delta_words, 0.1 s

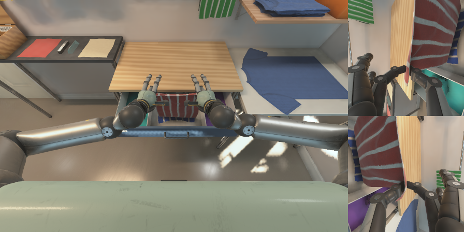R 108 470 427, -20 47 86, -1 -88 47, 0, tips 0 -7 142, 23 78 145, 0 5 144, -23 78 145. L -88 472 428, 21 47 86, 0 88 -48, 0, tips 0 8 143, 23 -78 145, 0 -4 143, -23 -78 145. Base. Head 0 57. Camera 1451, 0 84 54, 100 0 0

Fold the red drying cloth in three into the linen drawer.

R right 0t500524485i500500500m500464473r500500500 L right 0t500475485i500499500m500535474r500500500 B500500500 E500499
